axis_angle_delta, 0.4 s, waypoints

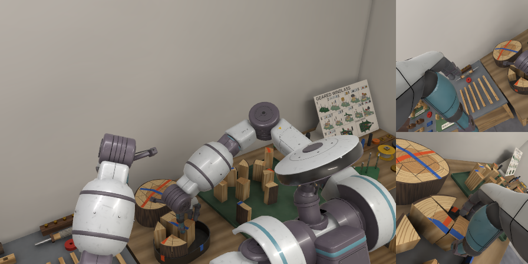R 593 148 113, 0 -2 -100, 56 -83 2, 64, tips 21 16 153, 30 100 155, 6 100 155. L 434 477 515, 0 0 -100, -100 0 0, 119, tips 21 14 152, 30 -130 154, 6 -130 154. Base. Camera -606 812 1368, 73 -44 -52, -52 -85 -1

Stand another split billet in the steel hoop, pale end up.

right position: 0.0 0.0 3.1; rotation: 0.02 0.03 1.00 13.4; gripper: 6.4; thumb: 0.0 0.0 0.0; index: 0.0 0.0 0.0; middle: 0.0 0.0 0.0
left position: 0.0 0.0 0.0
base: 0.0 0.0 0.0
